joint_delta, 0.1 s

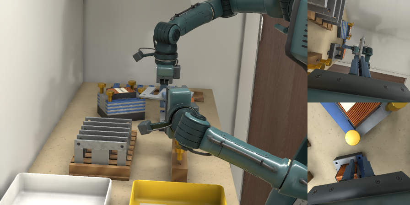R joints 69 70 -87 112 77 -78 54, 392 -324 63, 0 0 -100, -17 -98 0, 24. L joints 17 16 -27 99 102 -57 20, 434 -40 167, 9 -100 0, 1 0 100, 5. Torso joints 427. Base. Camera 646 1118 553, -15 -94 -32, -99 14 5

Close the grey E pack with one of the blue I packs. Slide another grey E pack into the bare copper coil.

R535511529517537448497500 L499499501500502500499495 B500500500
